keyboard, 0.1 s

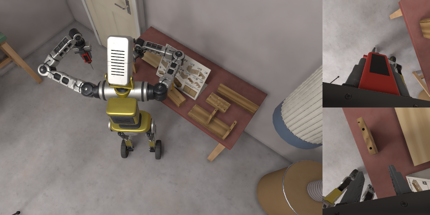R -210 1350 1080, -20 97 16, 73 3 69, 50. L -543 1187 968, 0 100 -1, 98 0 19, 42. Base. Camera 1580, -2 90 43, 100 2 0

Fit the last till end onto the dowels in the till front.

R> a15 f19 w11 i1 q2 L> x10
